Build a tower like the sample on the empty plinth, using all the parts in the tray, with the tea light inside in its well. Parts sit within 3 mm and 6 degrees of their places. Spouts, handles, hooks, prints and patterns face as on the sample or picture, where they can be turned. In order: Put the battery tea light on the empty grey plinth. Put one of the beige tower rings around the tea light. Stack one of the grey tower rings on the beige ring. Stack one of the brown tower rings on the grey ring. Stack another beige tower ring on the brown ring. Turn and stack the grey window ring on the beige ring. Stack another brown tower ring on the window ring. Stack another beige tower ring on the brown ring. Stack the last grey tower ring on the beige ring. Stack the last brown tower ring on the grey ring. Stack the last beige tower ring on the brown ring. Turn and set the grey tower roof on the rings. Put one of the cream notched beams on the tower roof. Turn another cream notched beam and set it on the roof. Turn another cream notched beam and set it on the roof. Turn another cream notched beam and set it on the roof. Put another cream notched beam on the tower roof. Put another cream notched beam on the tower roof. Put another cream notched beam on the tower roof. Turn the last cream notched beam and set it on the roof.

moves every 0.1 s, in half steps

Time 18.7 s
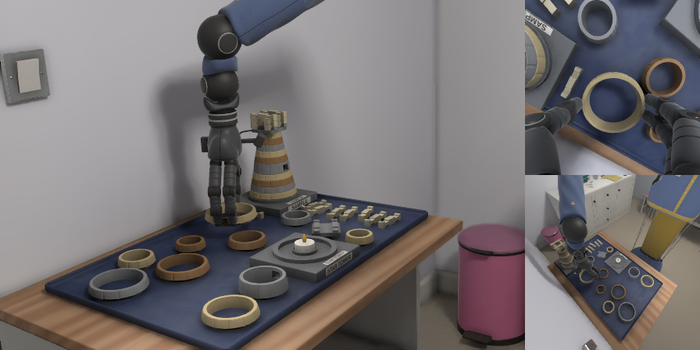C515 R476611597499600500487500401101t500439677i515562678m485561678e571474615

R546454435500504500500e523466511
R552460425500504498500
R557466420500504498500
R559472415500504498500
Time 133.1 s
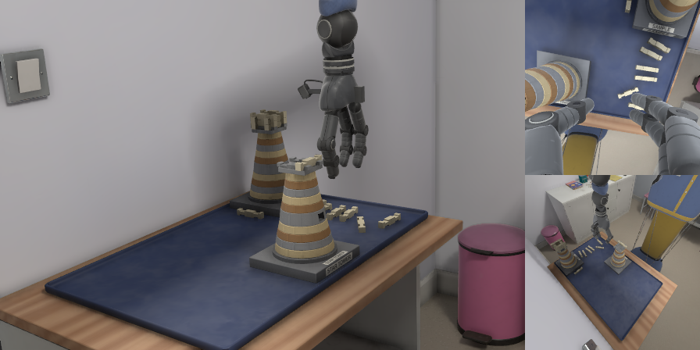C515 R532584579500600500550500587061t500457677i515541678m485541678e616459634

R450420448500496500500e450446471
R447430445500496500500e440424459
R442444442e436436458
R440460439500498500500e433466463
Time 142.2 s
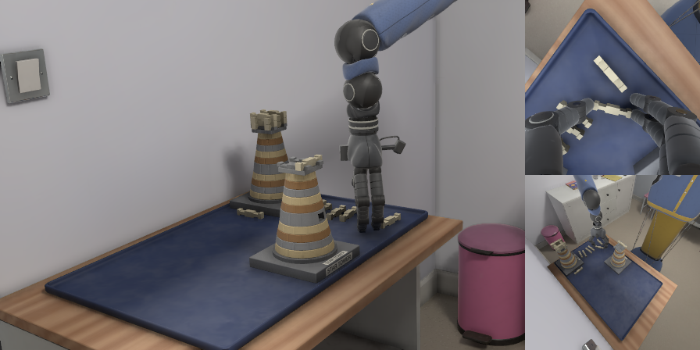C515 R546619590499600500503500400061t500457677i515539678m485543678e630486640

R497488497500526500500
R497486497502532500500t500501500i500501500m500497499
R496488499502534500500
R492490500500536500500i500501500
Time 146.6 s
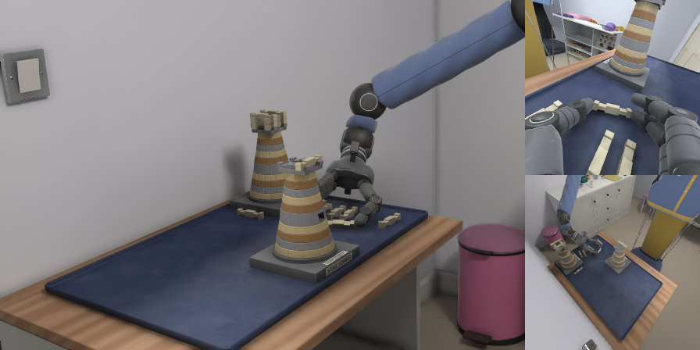C515 R533619593473540413404483522062t500457677i515540678m485543678e653520639

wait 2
Rm500497500
Rt500501500m500499500
Rt500499500i500501500m500501500
Rt500498500i500503500m500502500
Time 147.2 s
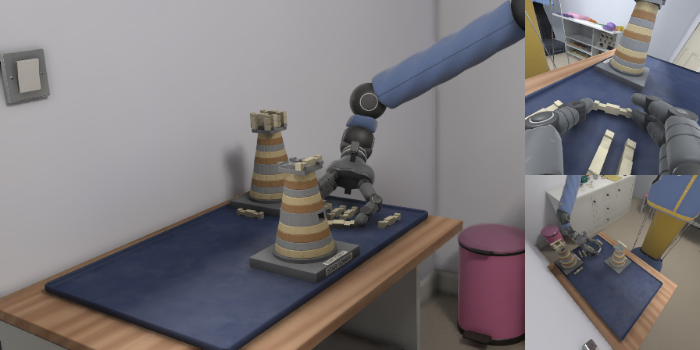C515 R534619593473540413404483522064t500456677i515540678m485544678e653520639

Rt500496500i500504500m500504500
Rt500495500i500505500m500505500
Rt500494500i500507500
Rt500496500
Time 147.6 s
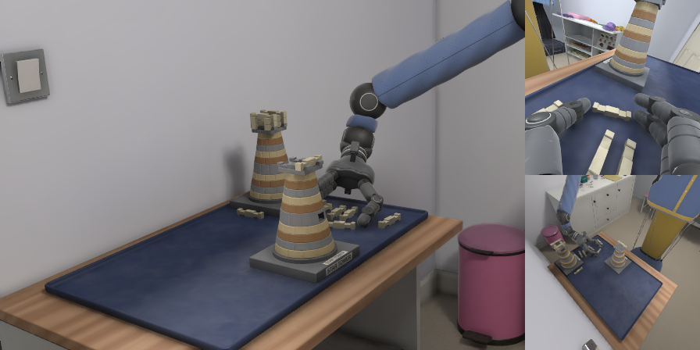C515 R534619593473540413404483522073t500451677i515545678m485548678e653520639

hold
hold
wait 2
R501484498
R501472496501502498500e505482505
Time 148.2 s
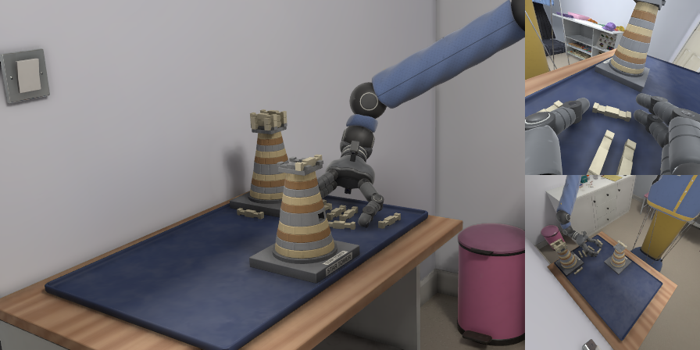C515 R534618593473540413404483522077t500449677i515549678m485549678e653519639

R501472496511504493500e514474505
R500480498522506488500
R501486496529508485500
R501488494531510484500
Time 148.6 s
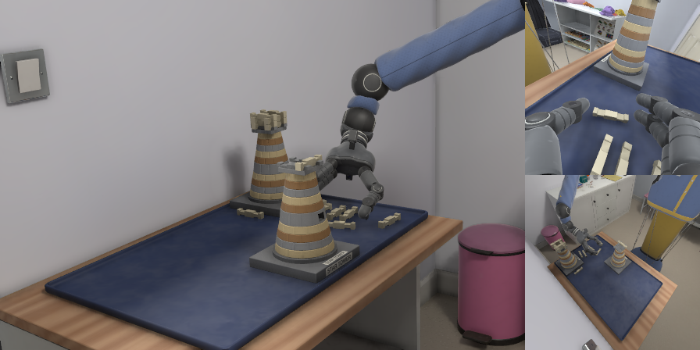C515 R533614593472554421404488525077t500449677i515549678m485549678e658513640

R501490496531510482500
R499492496531508482500
R499492494531508482500
R499492494531508484500e484472504
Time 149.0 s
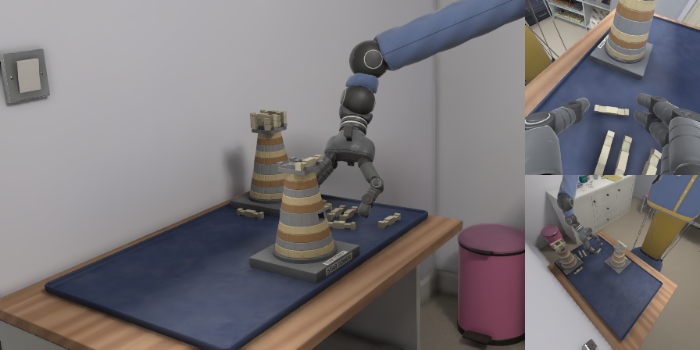C515 R533614592475574438405493530077t500449677i515549678m485549678e658507641

R501490494531508484500e475470506
R501490494531508482500
R499492494529508483500
R497492495529508485500t500501499i500499500m500500499
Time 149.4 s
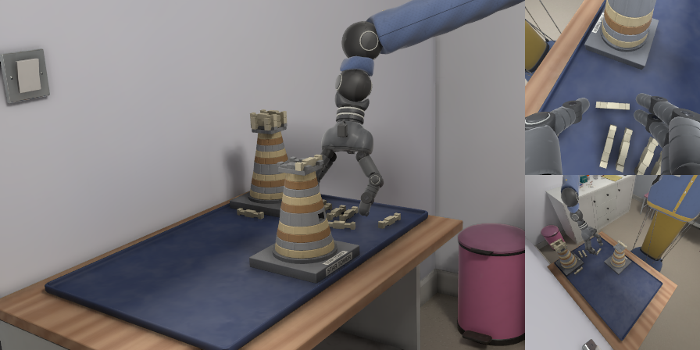C515 R534613592481589458407497535077t500449677i515549678m485549678e652501642

R499492494531508482500t500504499i500497500m500497499
R501492494531510482500t500501500i500499500m500499500
R498492492531510482500
R498494492531508482500e420476495
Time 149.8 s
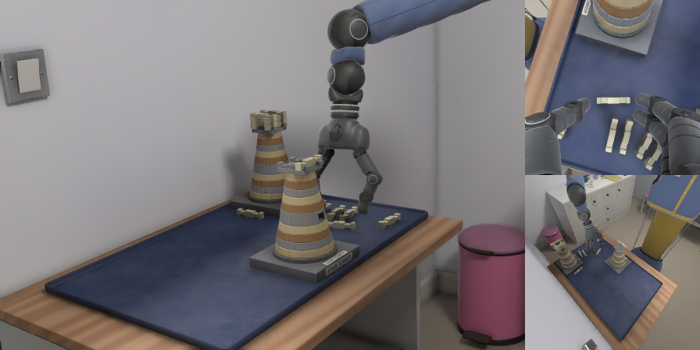C515 R534612592490598480409499542074t500451677i515547678m485548678e640497641

R499494494531508482500e411474491
R499490494529508485500e413468489
R499494496518504489500
hold
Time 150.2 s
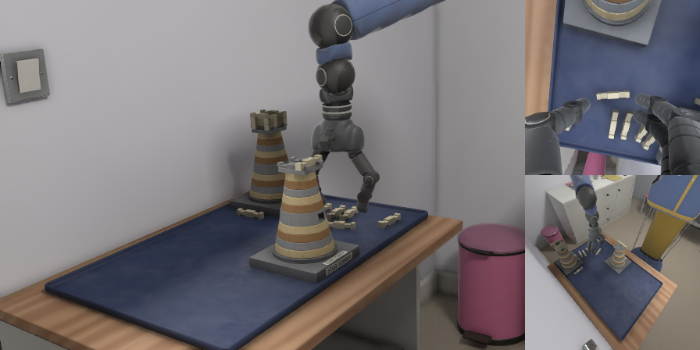C515 R533611592500600499412500547075t500451677i515547678m485548678e625491639

R501498498
R501496498
hold
hold
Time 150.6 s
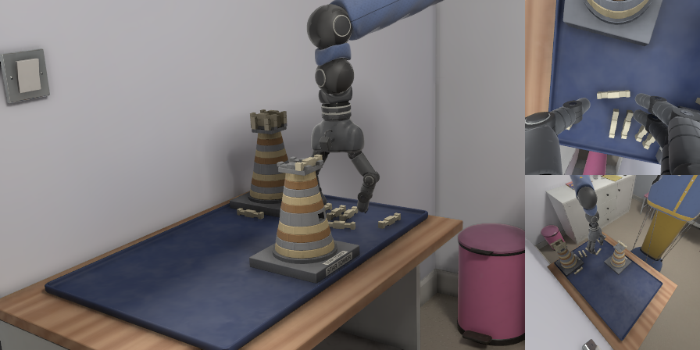C515 R533611592500600500412500547075t500451677i515547678m485548678e624491639

hold
hold
hold
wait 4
R501506496502504500500
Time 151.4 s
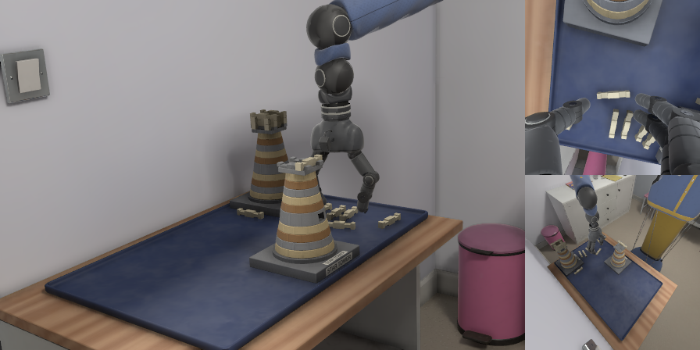C515 R533611592500600500411500547075t500451677i515547678m485548678e624491639

R501518496502506500500
R499526496502506500500e491516498
R499530496e491512498
R499524496e496512499
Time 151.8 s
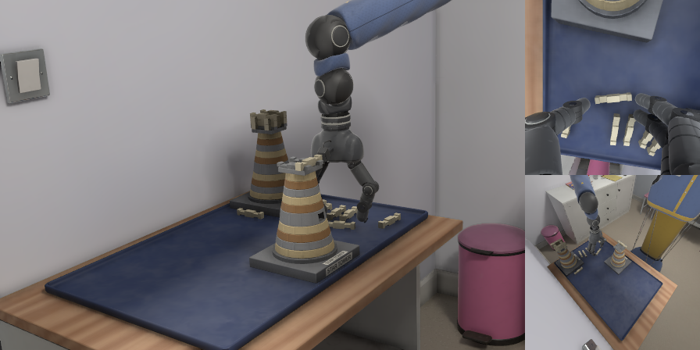C515 R533616592501600501413500550075t500451677i515547678m485548678e621493638

R501514498t500504500i500496500m500496500
R501506498t500505500i500495500m500495500
R501502498t500505500i500495500m500495500
Rt500501500i500499500m500499500
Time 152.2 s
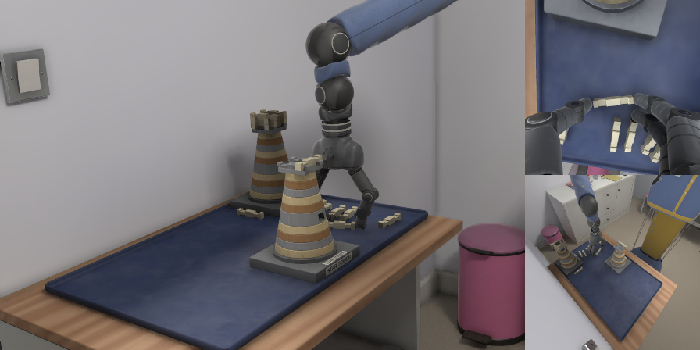C515 R533620592501600501413500550066t500455677i515543678m485544678e621495638

Rt500504500i500497500m500497500
Rt500508499i500494499m500494499
R500496498t500508498i500493499m500494499
Rt500508498i500492499m500494499
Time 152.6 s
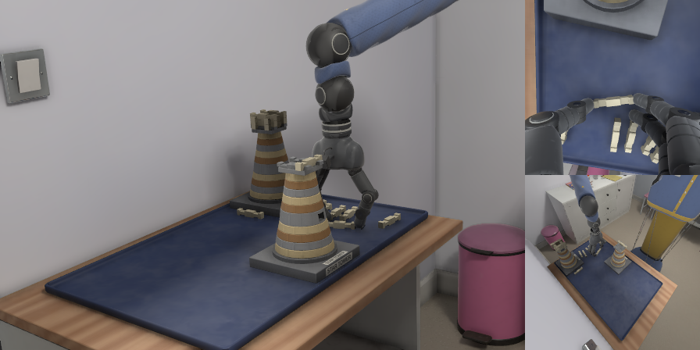C515 R533620592501600501413500550060t500458676i515543678m485539678e621495638

Rt500506499i500493499m500497500
R499494496t500503500i500494500m500500501
R499484494500498500500t500502501i500495500m500502501
R496472491500496500500t500501500m500503500
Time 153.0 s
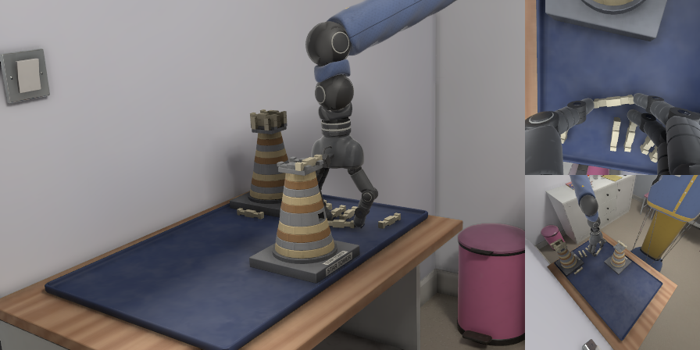C515 R533619592501600501413500549060t500458677i515543678m485537678e621494638

R492458485500490500500i500496500e489472499
R489448480500484500500
R484436475500478500500t500502500m500501500e478436493
R483430471500472498500e469416489
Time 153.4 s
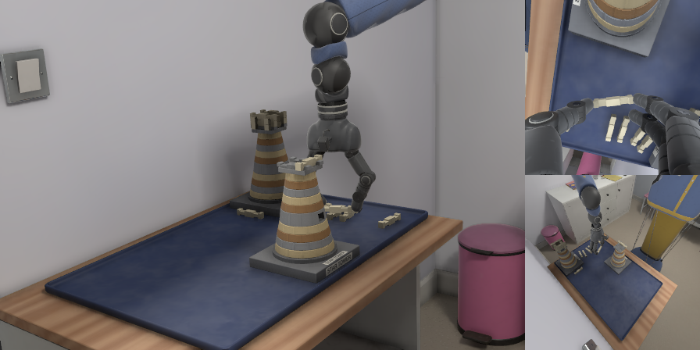C515 R531608588500600501408500539062t500457677i515543679m485539678e618484637

R481426472500468498500i500496499e468418485
R478428470500466500500e476434487
R482436469500464500500e481452488
R483436471500462500500e480440484
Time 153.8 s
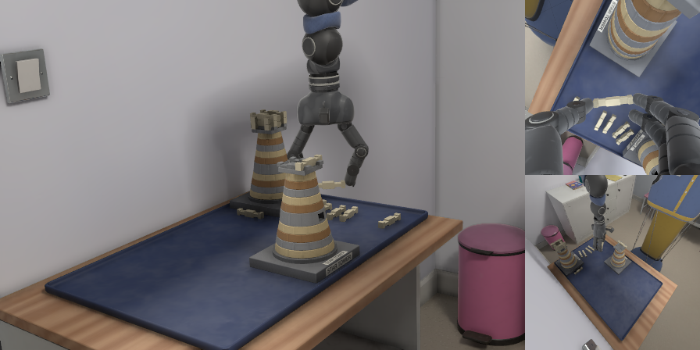C515 R527595582500600501401500517062t500457677i515542678m485539678e612469634

R481436472500464500500t500503499e476428479
R480436470500464498500e481440482
R482436469498464499500e486454483
R480436470498464499500t500504500i500495500m500499500e488458484
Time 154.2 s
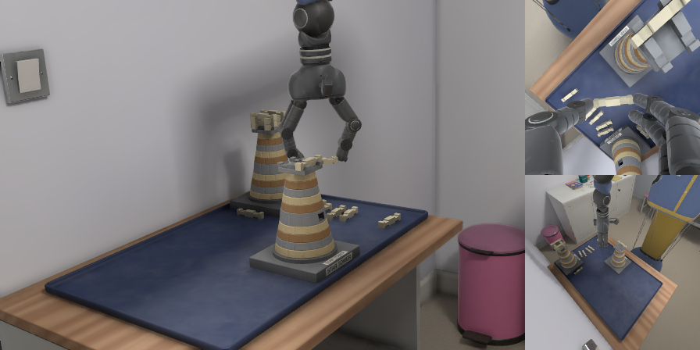C515 R523579575500600500401500485062t500457676i515543678m485539678e607454630

R480438470500464500500e484462483
R477444466500464500500t500505500e479466482
R474452461500464500500t500504499e472470480
R470464454500464498500t500502499i500496499e464478478
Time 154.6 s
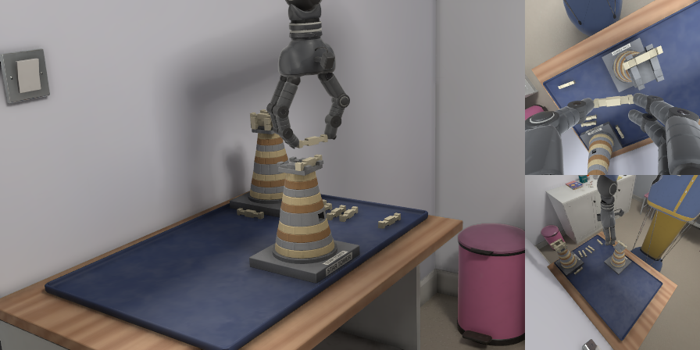C515 R518568570500600500408500461061t500458677i515543679m485539678e602445625

R465478449500466498500m500501500e455486476
R464496447500470500500t500501500e451496477
R468508452500476500500t500502500e454502480
R473512459498482500500t500503500m500499500e459510483
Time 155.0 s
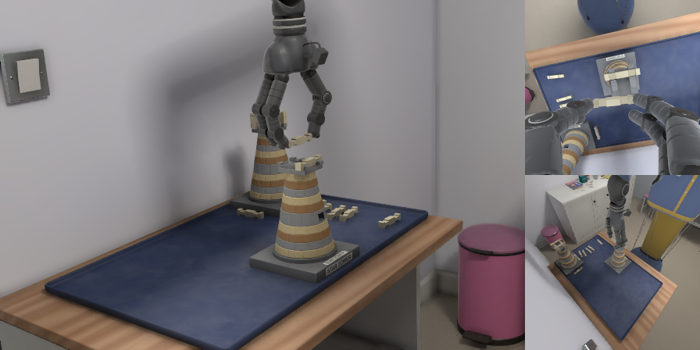C515 R510566558500600500422500438062t500456677i515542678m485539678e591443619

R482514467498488500500t500505500i500495500
R488512478500494500500m500498500
R493506487m500499500
R499500494500500502500t500503499i500495499m500501500
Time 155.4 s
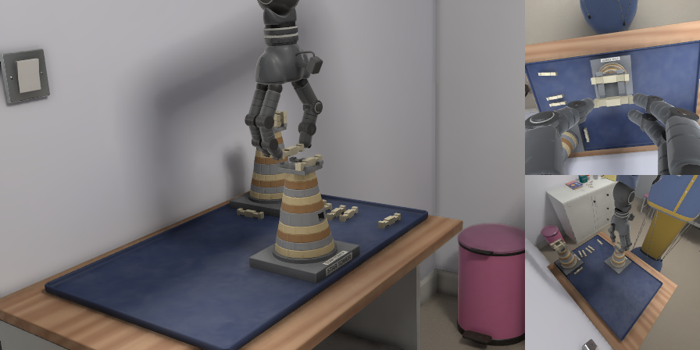C515 R507569553501600500426501433061t500458677i515543678m485538678e586444616

Rt500502499i500496499
hold
Rt500501500m500501500
Rt500502500
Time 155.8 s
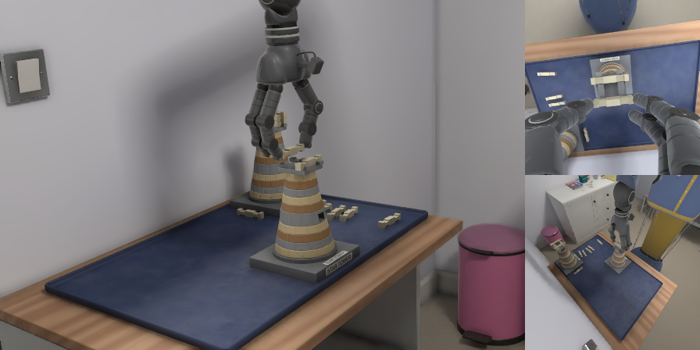C515 R507569553500600500426500433062t500457677i515543678m485539678e586444617

Rt500503500i500496500
Rt500504500i500495500m500499500
Rt500505499
Rt500504499
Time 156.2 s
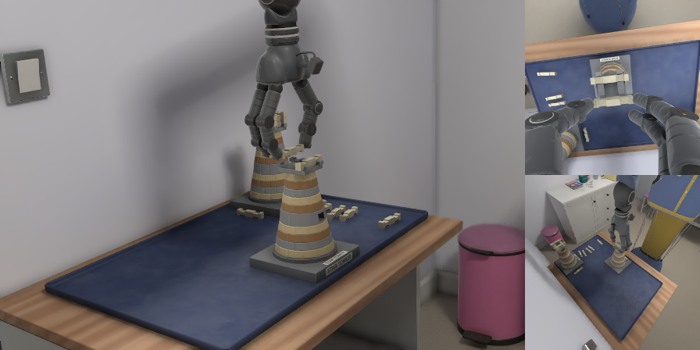C515 R507569553500600500425500433061t500457677i515543678m485539678e586444617

Rt500503499i500496499
R500498498t500501500i500496499m500501500
R500506500
R502514500i500497500
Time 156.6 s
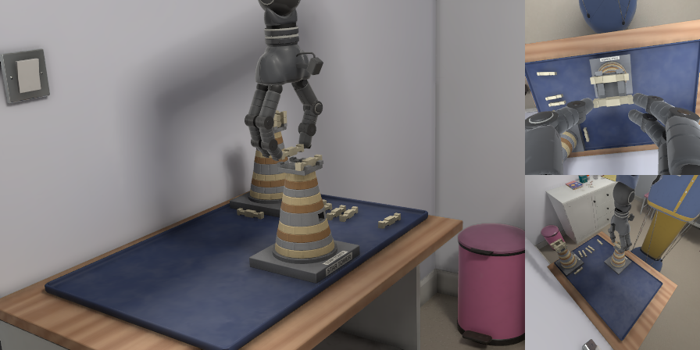C515 R507569553500600500425500433062t500457677i515543678m485539678e586445617

R502514500t500503500i500496500
R501510498t500504499
R501506498i500495499m500499500
R501506496i500496499
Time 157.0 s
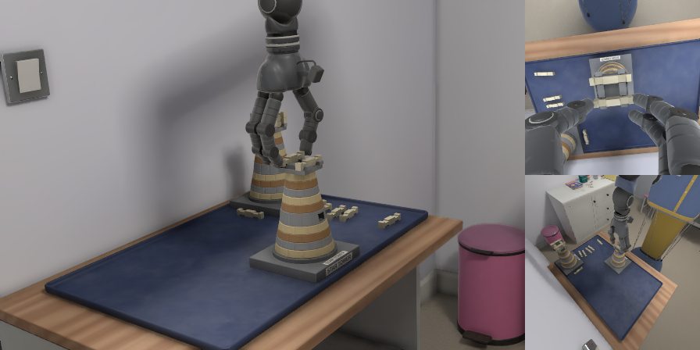C515 R507573553500600500425500433061t500457676i515543678m485539678e585447617

Rt500502500
R500500498m500501500
hold
hold
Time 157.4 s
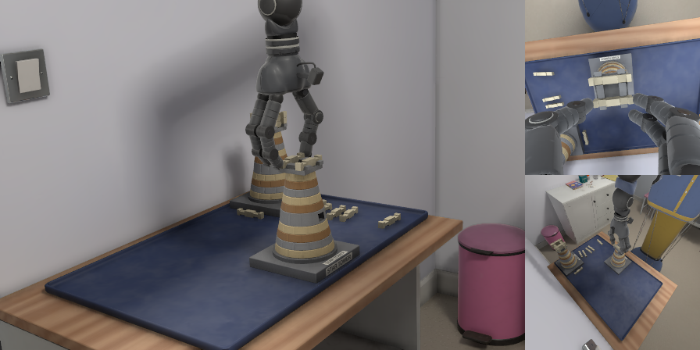C515 R507573553500600500425500433062t500457677i515543678m485540678e585448617

Rt500503500m500499500
Rt500504500i500495500
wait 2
Rt500502499i500496499
R501500496m500501500
hold
R501498498t500502500i500497500
Rt500504500i500495500m500499500
Rt500505500i500494500m500498500
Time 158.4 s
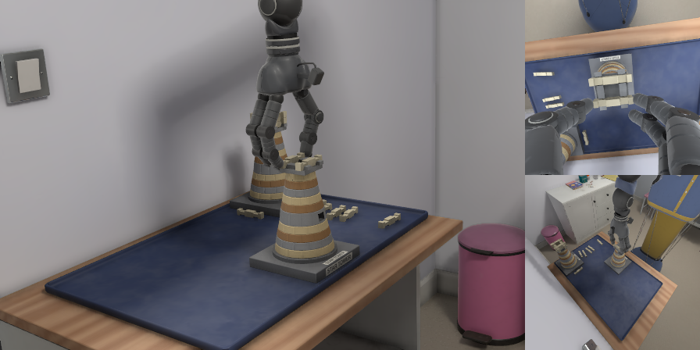C515 R507573553500600500425500433061t500457677i515543678m485539678e585448617

Rt500502500i500497500m500499500
R501496496t500499500i500500499m500501500
Rt500498500i500501500m500503500
Rt500497500i500503500m500504500
Rt500496500i500504500m500505500
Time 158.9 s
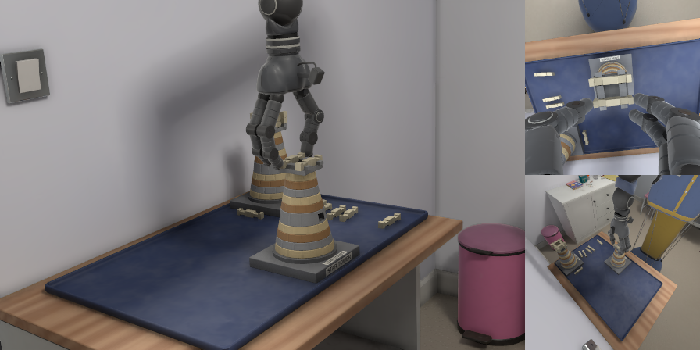C515 R507573553500600500425500433065t500455677i515544678m485540678e585448617

Rm500505500
Ri500501500m500505500
R500492500t500498500i500501500m500504500
R502482501
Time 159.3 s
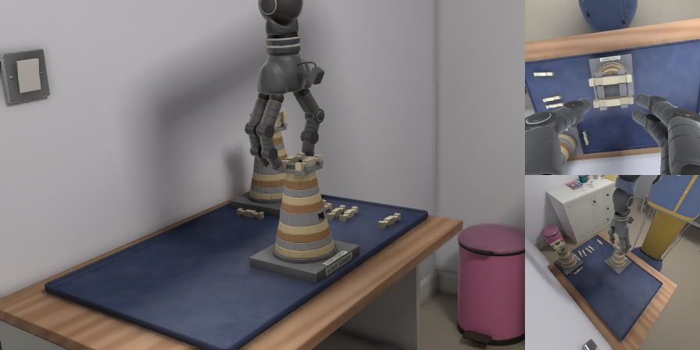C515 R507573553500600500425500433072t500452677i515547678m485546678e586447617

R506472507e517484504
R511466518e526480506
R516464533e540482513
R522466548
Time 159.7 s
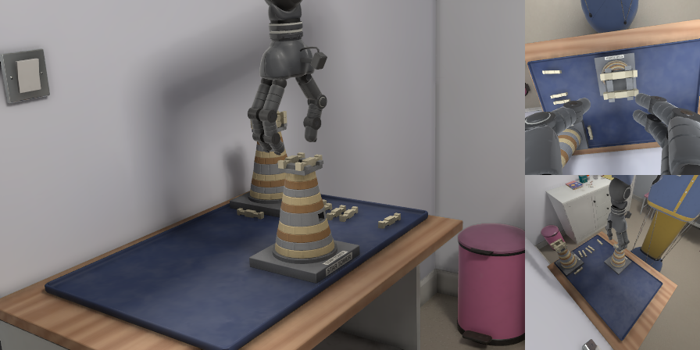C515 R509567557500600500425500433073t500451677i515547678m485547678e592443619

R527478561500498498500
R532500570
R532522572500498500500e554518528
R531538569
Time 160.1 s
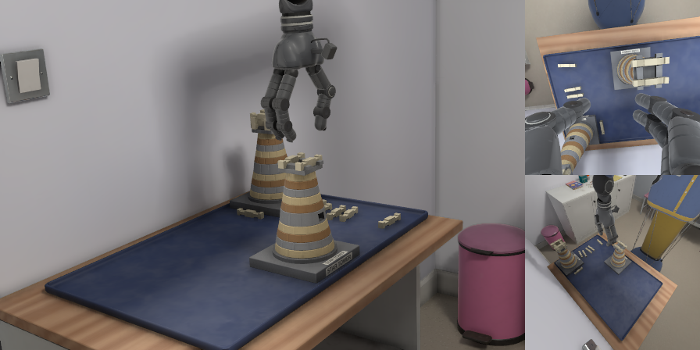C515 R515565572500600499426500432074t500451677i515547678m485547678e604444625

R530552565502498500500
R529562561502498500500
R529568559502498500500e535544524
R529568559500496500500e532542521
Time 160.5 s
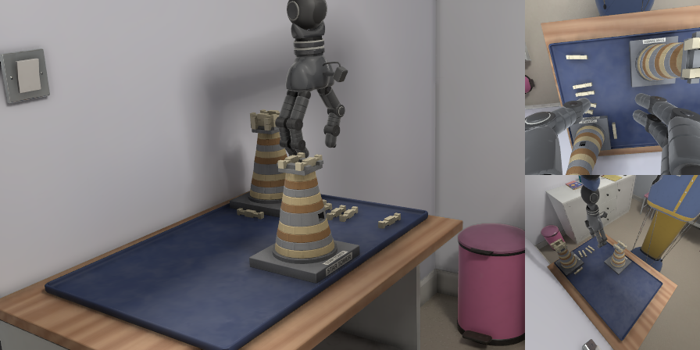C515 R522580589501600499427500431074t500451677i515547678m485547678e613452631

R528568557e532546521
R526568557502498501500e531544519
R526570555e527544516
R523568552e524544515
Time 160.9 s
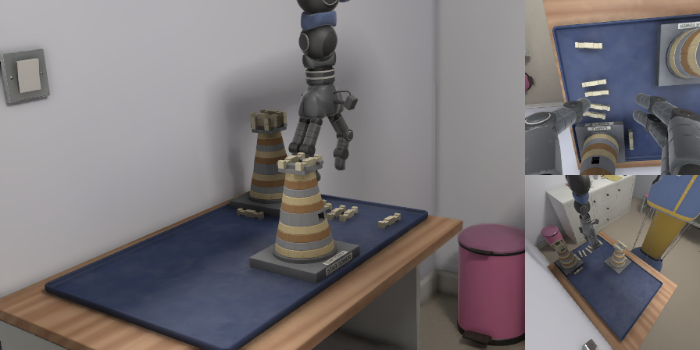C515 R528596602500600499429500430074t500451677i515547678m485547678e619462635

R521562544500498502500e519540512
R517552535
R514540523
R510528514502500500500
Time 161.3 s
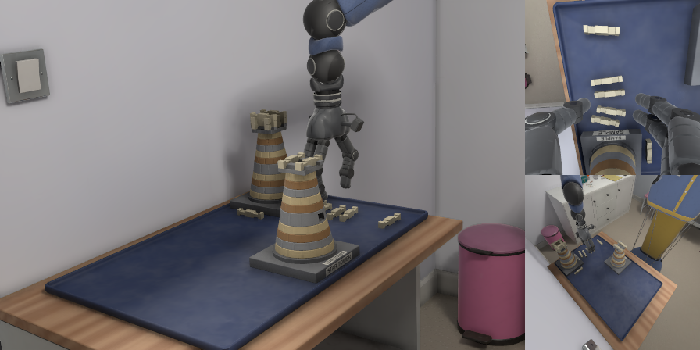C515 R531609611500600499430499429074t500451677i515547678m485547678e622469637

R506516507
hold
R500498498
hold
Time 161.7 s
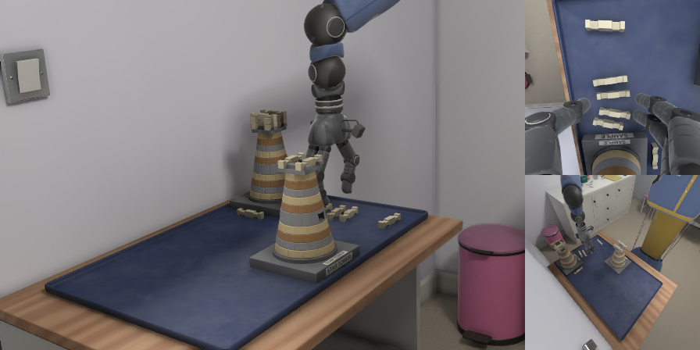C515 R532611612500600500430500429074t500451677i515547678m485547678e622470637

hold
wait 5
R501514498
R501532498500498500500e499538504
R501536498e508554508
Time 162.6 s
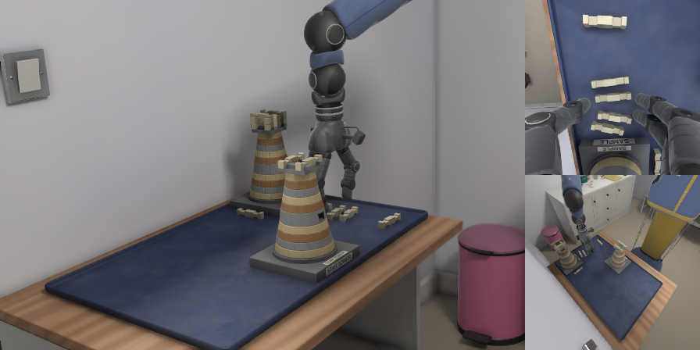C515 R532616612500600500430500428074t500451677i515547678m485547678e622474637

R501528498t500504500i500496500m500496500
R501516498t500505500i500495500m500495500
R499504494t500505500i500495500
Rt500502500i500499500m500499500
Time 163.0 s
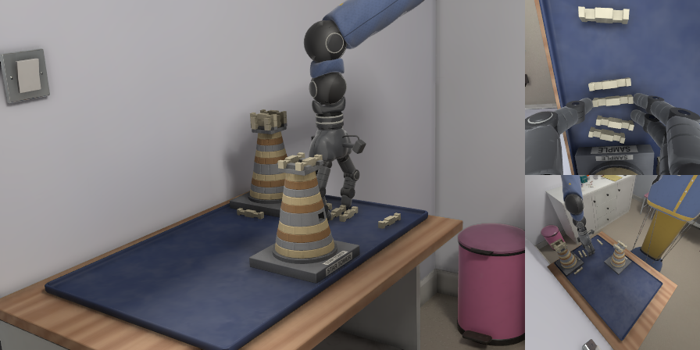C515 R532620612500600500430500428065t500456677i515543678m485543678e622479638

R500496498t500505499i500497500m500497500
Rt500508499i500494500m500495500
Rm500494500
Rt500507499i500491499m500494499
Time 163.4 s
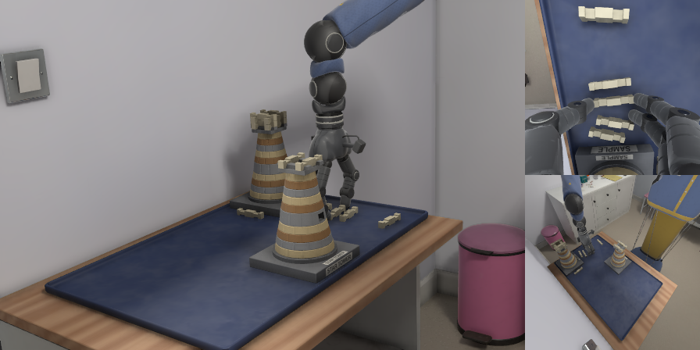C515 R532620612500600500430500428060t500459676i515544678m485538678e622479638

Rt500505499i500492499m500497499
R501496496t500503500i500494499m500501500
R498486492500498500500t500502500i500495499
R497474486500494500500t500501500m500503501
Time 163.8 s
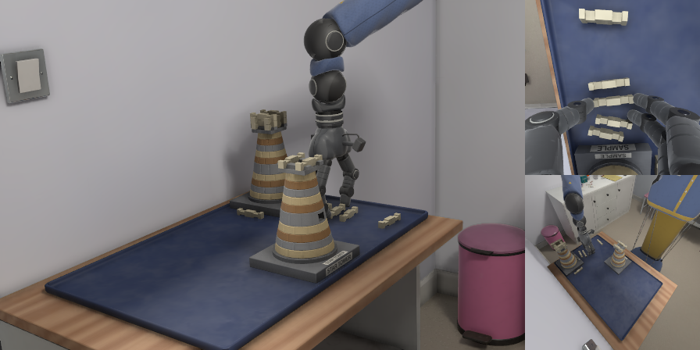C515 R532619612500600500431500428060t500458677i515543678m485537677e622478638

R495464479500490500500i500496500
R493456471500484500500
R489446466500478500500m500501500
R488440460500472500500t500501500e488462493
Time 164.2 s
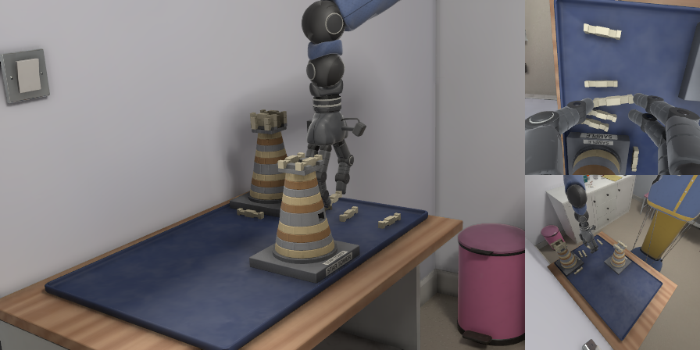C515 R530610606500600500440500420061t500457677i515543679m485539678e621473637

R486440458500468500500i500497499m500501500
R486444458500466500500
R488448458500464498500
R488448460500464498500t500502500i500497500
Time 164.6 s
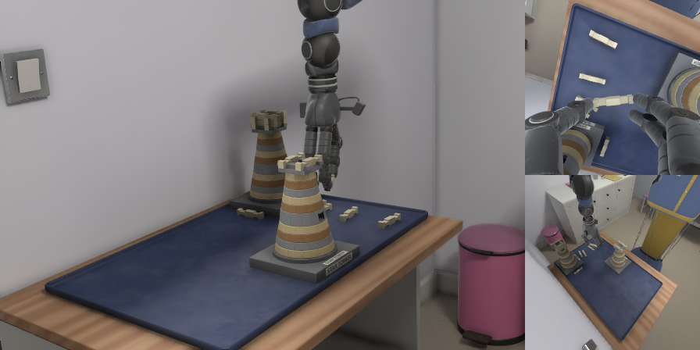C515 R527596596500600500466500406062t500457677i515543678m485539678e618465635

R486446460500466500500t500503500i500496500e483462488
R488448460500466500500m500499500
R488448460500464500500
R488450460500464498500
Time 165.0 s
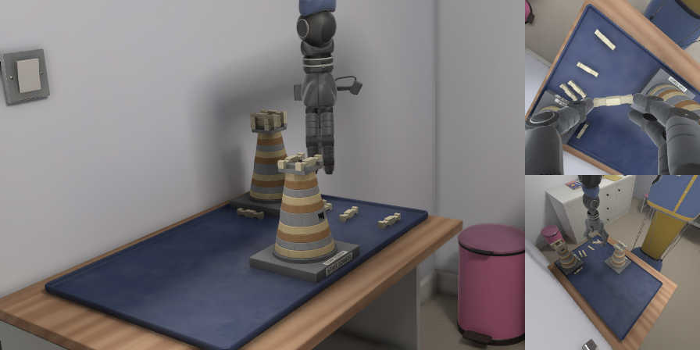C515 R524585588499600500493500400061t500457677i515543678m485539678e614456632

R486448460500464498500t500502499m500501500
R488448458500464500500i500497499
R488448458500466500500i500497500e486462485
R488450460500466498500
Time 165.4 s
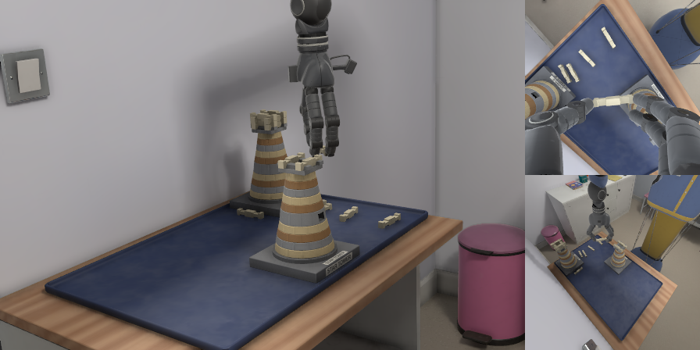C515 R522574579500600500520500402062t500457677i515543678m485540678e610448629

R488452458500464498500t500503500i500495500m500499500
R487456454500464500500t500504500i500494499m500498500
R484462450500464500500
R483470447500466500500i500496500m500499500
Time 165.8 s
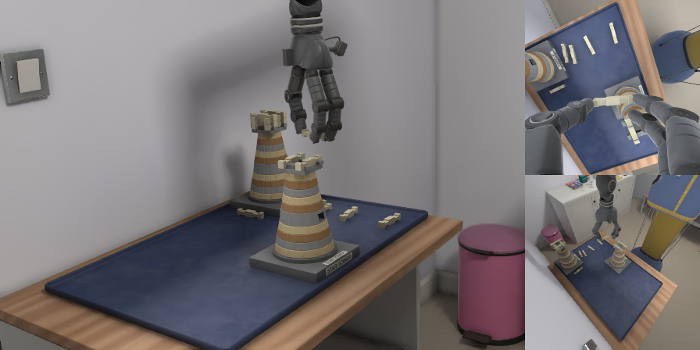C515 R519566571500600500544500410061t500457677i515543678m485538678e605441624

R481482441500468500500t500503500m500501500e462484479
R481494439500470500500t500502500e457488478
R482504443498476499500i500496499e456500480
R486508450498482500500i500497499
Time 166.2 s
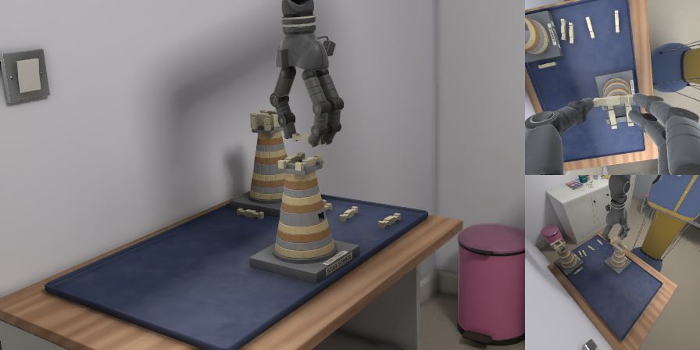C515 R515565557500600500564500423061t500457677i515543678m485539678e595438618

R488510462500488500500m500501500
R493508473500492500500
R496504484
hold
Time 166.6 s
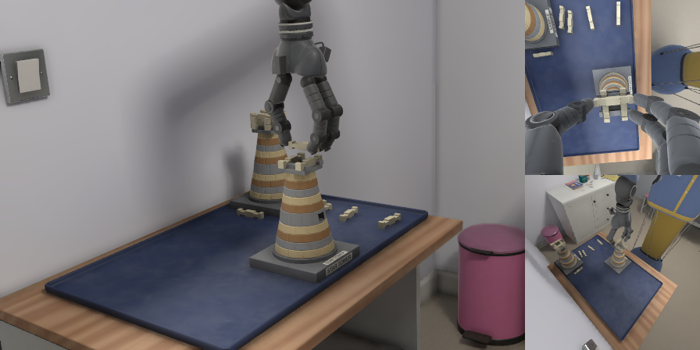C515 R513567552500600500568500427062t500457677i515543678m485540678e590439616

Rt500501500
hold
hold
hold
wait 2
